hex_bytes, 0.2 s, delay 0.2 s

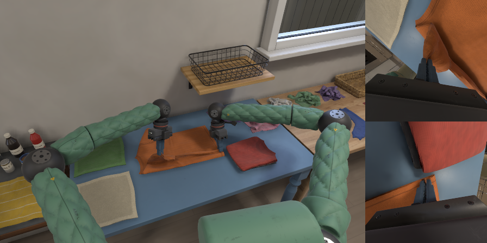R 186 909 871, 12 93 -35, 30 -37 -88, 4. L -114 818 765, -5 91 -42, 67 34 66, 3. Base. Camera 1714, -1 64 77, 100 1 0

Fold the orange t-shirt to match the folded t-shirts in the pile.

800800800800800800FC673D794821800800800FE0800800800
